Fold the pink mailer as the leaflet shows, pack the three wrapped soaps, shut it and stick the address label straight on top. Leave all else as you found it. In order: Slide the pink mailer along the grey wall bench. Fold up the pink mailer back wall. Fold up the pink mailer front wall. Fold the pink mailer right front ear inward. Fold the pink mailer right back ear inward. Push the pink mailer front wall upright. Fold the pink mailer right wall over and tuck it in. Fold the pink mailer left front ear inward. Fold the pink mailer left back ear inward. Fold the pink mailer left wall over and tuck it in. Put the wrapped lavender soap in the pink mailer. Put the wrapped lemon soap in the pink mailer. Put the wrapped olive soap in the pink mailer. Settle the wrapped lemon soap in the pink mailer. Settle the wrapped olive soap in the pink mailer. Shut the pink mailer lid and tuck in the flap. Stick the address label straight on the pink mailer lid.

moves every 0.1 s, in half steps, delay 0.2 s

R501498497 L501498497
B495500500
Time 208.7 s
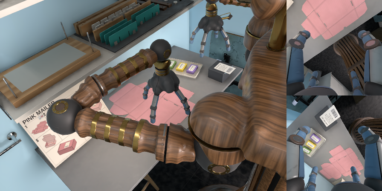C542 R573683549500600500445500417195t500390679i609500679m500609679r391500679e672639526 L502687441500600500555500584195t500610679i610500679m500390679r390500679e426622370

B483500500
B468501501
L510496490 B455501501
B446501501
B444500501
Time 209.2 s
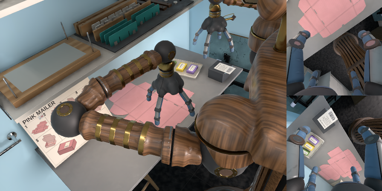C542 R583684542500600500445500416195t500390679i609500679m500609679r391500679e682639519 L511687435501600499555500584195t500610679i610500679m500390679r390500679e436621363

B449501502
B460501501
B474500501
hold
hold
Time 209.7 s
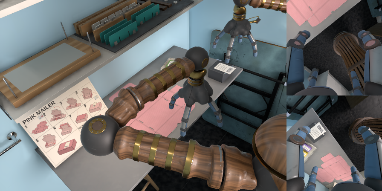C542 R604683527500600500445500416195t500390679i609500679m500609679r391500679e701639507 L533687419500600500555500584195t500610679i610500679m500390679r390500679e456622349

hold
hold
hold
hold
hold
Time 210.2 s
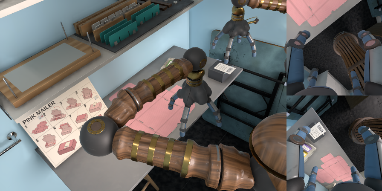C542 R602684529500600500445500416195t500390679i609500679m500609679r391500679e701639506 L531687421500600499554500584195t500610679i610500679m500390679r390500679e456622349

hold
hold
hold
R477492476492500514500
R457484456483500528500
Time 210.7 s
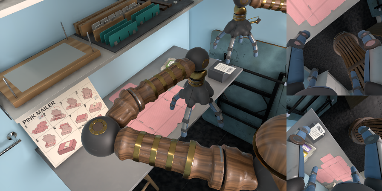C542 R603683528500600500445500416195t500390679i609500679m500609679r391500679e701639506 L532687420500600500554500584195t500610679i610500679m500390679r390500679e456622349

R448482449479500532500
R447482450479502532500
R445484451479502532500
R445486451479500532500 L503502498501500497500
R447486450478500535500e487580489 L523512496498494485500
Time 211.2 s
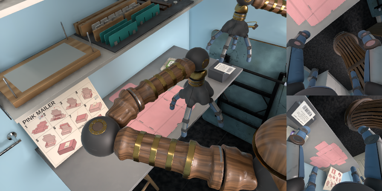C542 R588679516473595483449471419195t500390679i609500679m500609679r391500679e701651505 L532687420500600500554500584195t500610679i610500679m500390679r390500679e456622349

R447484450478500535500 L544524493496488472500
R447484450477500533500 L555530492497486465500
R447484450479500532500 L556532494498486464500
R452478456479502532500 L555532492497486465500
R460470461477502533500e477582476 L553530493497486465500
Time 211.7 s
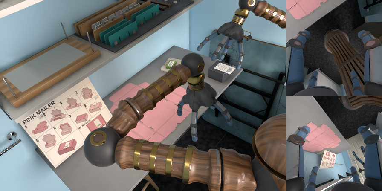C542 R572675502446577466462442428195t500390679i609500679m500609679r391500679e697671502 L544693420524597498545490589195t500610679i610500679m500390679r390500679e455636346

R472458470476502532500e458600475 L550526499497486465500
R480448477475504530500e438612475 L544522505497484465500
R482444480475504530500e425612473 L536514512497482465500
R483444478475502530500e417606471 L526506518497480467500
R483444478475502530500e414596470 L523502521498478469500
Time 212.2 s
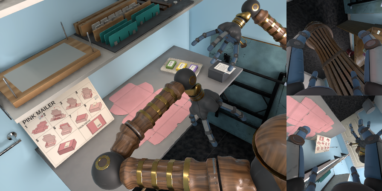C542 R563662495426550454481420444195t500390679i609500679m500609679r391500679e685697495 L558699421554584500527483595195t500610679i610500679m500390679r390500679e456658340

R484444479474502531500e428578469 L523502521496478468500
R484444479474502531500e448558469 L523502521496480468500
R484444479475504528500e459548468 L523500524497480470500
R487444482475504528500e463544466 L515500526497478470500
R493444488475502530500 L506500531497476470500
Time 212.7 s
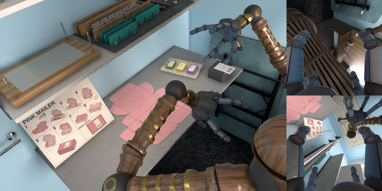C542 R558646490416516449503406465195t500390679i609500679m500609679r391500679e669716487 L565700428575565510502483598195t500610679i610500679m500390679r390500679e461676333

R503446498475502530500 L495498535497476470500
R514446508473504529500 L484496541498474471500
R523448517472504527500 L479494544496474472500
R530448520472502527500 L476494543496474472500
R532448524472502527500 L476494543496474472500
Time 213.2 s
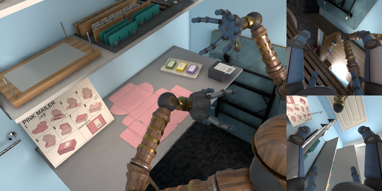C542 R560630491414482452527405488195t500390679i609500679m500609679r391500679e662726477 L563698440586543526475490596195t500610679i610500679m500390679r390500679e468692326

R531446522472502527500 L476494543496474472500
R530446520472504527500 L470496544497474474500e538554486
R531448522472504527500 L461498545499472473500e540552485
R532450524472502527500 L449500547497472474500e537544484
R533452525472502527500 L437504547495472475500e534538488
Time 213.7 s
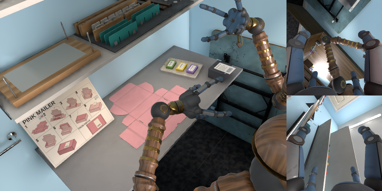C542 R569615499422450463550414511195t500390679i609500679m500609679r391500679e655733469 L554697454586522546452503588195t500610679i610500679m500390679r390500679e477706321

R539462533471502526500 L428506547495472475500e533536489
R548472540471502526500 L426508548497470474500e531534494
R554478548471500526500 L426506548497470474500e529530498
R558484550471500526500 L426506548495470475500e527528503
R559486552470500524500 L429502549497472474500
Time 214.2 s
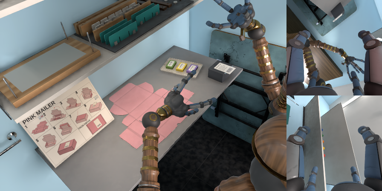C542 R581605510436425481568434531195t500390679i609500679m500609679r391500679e649738461 L535698469574505567434521572195t500610679i610500679m500390679r390500679e485715319

R559484552470500524500 L435496548499474473500
R559484552471502526500 L444488547500474472500
R558484550469502527500 L453476547504476470500
R555484549468500525500 L458470549506478469500
R553482550470498524500 L461468549506478469500
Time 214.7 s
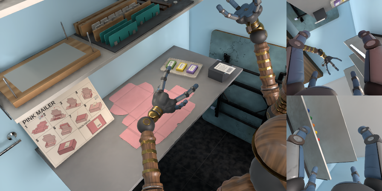C542 R598601526455411505580462546195t500390679i609500679m500609679r391500679e645741455 L517696483556489582427541555195t500610679i610500679m500390679r390500679e493722323

R551484549469498522500 L463466548506476469500
R545484548469498522500 L461468549506476469500
R543486547469496522500 L460476552505478468500
R540490546468496520500 L458484556502478467500
R539498545466494521500 L458490556500478468500
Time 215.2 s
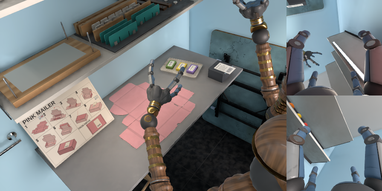C542 R612597542473409530583494555195t500390679i609500679m500609679r391500679e644741455 L505688498533472590432560543195t500610679i610500679m500390679r390500679e501726334

R536502544469494522500 L456494557498478469500
R535506542468494520500 L456500557497478467500
R530510541469492518500 L456504557496478468500
R518518540468490516500e505496509 L459512553493480467500
R503522537469488510500e504496507 L458518549493480467500
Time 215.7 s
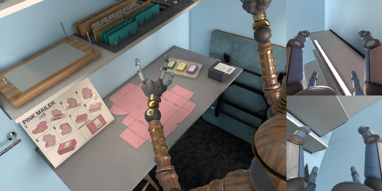C542 R622600557487418556578526557195t500390679i609500679m500609679r391500679e648740456 L491688515506469595446579529195t500610679i610500679m500390679r390500679e507727347

R481532527472484500500e519496501 L456524548493478467500
R469538515475482493500e530498492 L459526546492480470500
R467538503482482489500e531498485 L468524536490484478500
R468532495490484487500e529498482 L473520525490486487500
R469530490495484487500e515502482 L474518519491488492500
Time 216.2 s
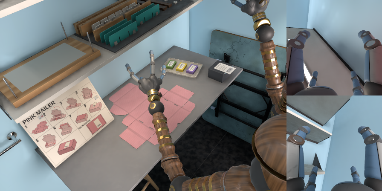C542 R617610565478434571570540559195t500390679i609500679m500609679r391500679e653739454 L479696528483478596467593515195t500610679i610500679m500390679r390500679e511726359

R469532490495484487500e497506483 L477524520489490492500
R466534492495484487500e488508486 L472530520485490497500
R463534491495482487500e486506487 L470538519482490501500
R462536489494480485500e489504488 L464542518479490503500
R456544488494476481500e488504491 L464548513473490501500
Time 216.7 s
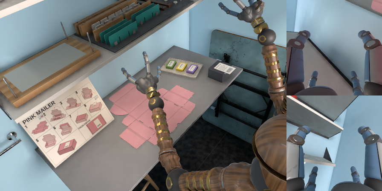C542 R607620563460441570565536567195t500390679i609500679m500609679r391500679e651741449 L470705534472491596470595501195t500610679i610500679m500390679r390500679e507721364

R449552487494474481500e481506495 L461552508469488502500
R464534488495482487500e486504499 L472538504478492501500
R487512493499492494500 L488512500
R500500496
hold
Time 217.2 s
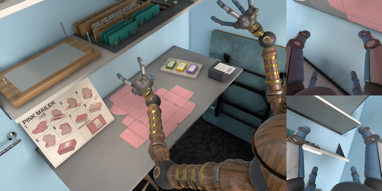C542 R597630561442450564557531576195t500390679i609500679m500609679r391500679e647742447 L462717537465508593469593481195t500610679i610500679m500390679r390500679e497711367

hold
hold
R500496496 L500498496
R502496495 L502496495
hold
L502496495
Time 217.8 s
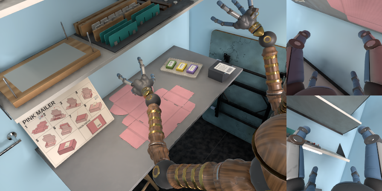C542 R597630561441450564557531576195t500390679i609500679m500609679r391500679e647742447 L462717537466508594469593480195t500610679i610500679m500390679r390500679e496711367

hold
hold
R477522492495488491500e489502504 L506496467486498496500
R452548488492476482500e476502507 L513496433473496492500
R438558484493472479500e476500511 L513502417465496490500
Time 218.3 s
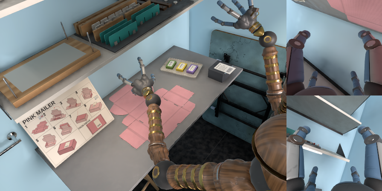C542 R595632561438453563555531577195t500390679i609500679m500609679r391500679e646743447 L463716534465512593470593477195t500610679i610500679m500390679r390500679e493710364

R439558486492472477500e483498519 L517506419465496490500
R441558489492472477500 L519506423465496490500
R441558489492472477500 L520504425465496490500
R441558489492472477500 L517502424462498489500e452444481
R441558489492472477500 L516502422462498489500e457442485
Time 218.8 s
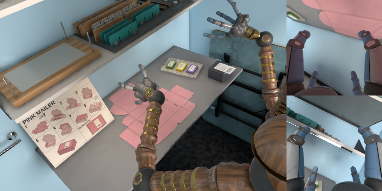C542 R577649558416472546539527588195t500390679i609500679m500609679r391500679e643742451 L467718513463542583479583448195t500610679i610500679m500390679r390500679e477698352

R441556489491472475500 L515502420465496490500e464448488
R440556488489472476500 L515502420465496490500
R441558489492472477500 L514504423464496488500
R439558489492470477500 L515502425464494488500
R439558489492472477500 L514502423465494490500
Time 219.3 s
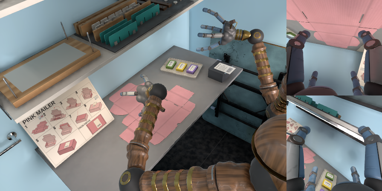C542 R560667555403494524521528594195t500390679i609500679m500609679r391500679e646738460 L471721491466570563488564424195t500610679i610500679m500390679r390500679e468686347

R439558489492472477500 L516502422465496490500e483462503
R439556489492472477500 L514504423464496488500
R439556489491472475500 L513504429464496488500
R439558489491474475500e502462565 L504508442465496487500
R440558490492474477500 L495512462470496483500
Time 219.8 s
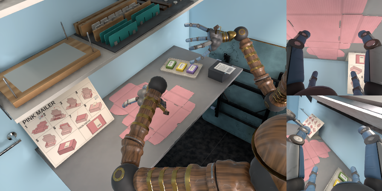C542 R543684551401515496502534594195t500390679i609500679m500609679r391500679e647731475 L475723471471589536496537407195t500610679i610500679m500390679r390500679e464678347

R440558490492472477500 L482518485473498476500
R437556490492472477500 L472524504475500473500
R437558490492474477500 L467526514477502472500
R437558490494474478500 L466526517480502472500
R437558490494474478500 L469532515482500476500
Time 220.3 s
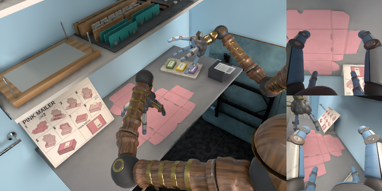C542 R526702549411534469485543589195t500390679i609500679m500609679r391500679e643720492 L470729467491599512502512401195t500610679i610500679m500390679r390500679e465675355

R436556488492474477500 L476542511486500478500e519492551
R436556488492474477500 L487560505492500486500e520510535
R435554491494474478500 L493570499496500493500e519522521
R435540502496478484500 L500550496
R436520517496484489500
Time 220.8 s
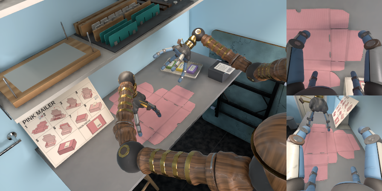C542 R508719546431547445473554579195t500390679i609500679m500609679r391500679e626705508 L465744470509600500502499400195t500610679i610500679m500390679r390500679e470675365

R442506532498492497500
R451502539
R468528529501502502500
R485552513
R497542502
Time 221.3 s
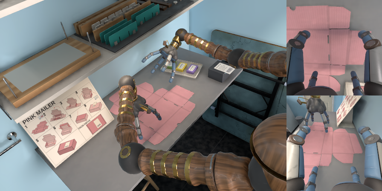C542 R494724554438547437468558575195t500390679i609500679m500609679r391500679e604688516 L465746470509600500503500400195t500610679i610500679m500390679r390500679e470676365

R502514499
Re493488504
hold
hold
hold
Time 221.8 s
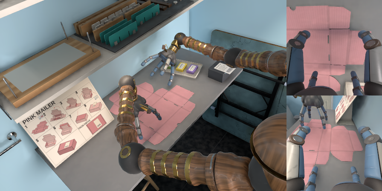C542 R494730555437547438468557576195t500390679i609500679m500609679r391500679e602687515 L465746470509600500503500400195t500610679i610500679m500390679r390500679e470676365

hold
R502496495
hold
R502496495
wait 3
Re494478510
R502496495e500470516
Re500470516
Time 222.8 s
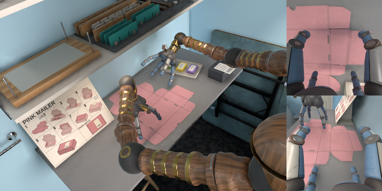C542 R493730555437547438468557576195t500390679i609500679m500609679r391500679e603687516 L465746470509600500503500400195t500610679i610500679m500390679r390500679e470676365

Re496474514
Re493472513
Re491472512
Re490472510
Re489474509
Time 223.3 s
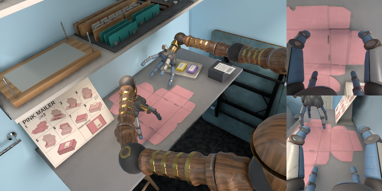C542 R493730555437547438468557576195t500390679i609500679m500609679r391500679e607681520 L465746470509600500503500400195t500610679i610500679m500390679r390500679e470676365

Re487472510
Re487472510
Re484474509
L501498497
hold
